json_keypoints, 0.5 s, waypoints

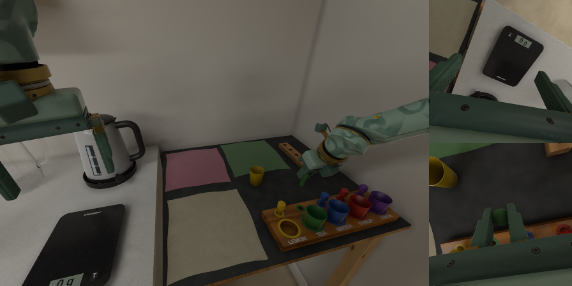R 427 -514 983, 43 -12 -89, -25 -97 1, 21. L 453 58 1183, 0 0 -100, 0 100 0, 110. Base. Head -28 30. Camera 161 -43 1362, 76 -41 -50, -47 -88 0
{"right": {"points": [375.6, -500.4, 1090.4, 432.5, -494.8, 983.0, 422.3, -534.2, 983.2]}, "left": {"points": [453.1, 57.6, 1303.0, 452.9, 122.6, 1183.0, 453.2, -7.4, 1183.0]}, "base": [0.0, 0.0, 0.000], "head": [-0.488, 0.523]}

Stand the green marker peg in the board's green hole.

{"right": {"points": [331.1, -452.1, 1075.1, 386.8, -447.3, 967.4, 378.3, -481.5, 967.3]}, "left": {"points": [452.7, 57.6, 1303.1, 452.6, 122.6, 1183.1, 452.9, -7.4, 1183.2]}, "base": [-0.1, 0.0, 0.000]}
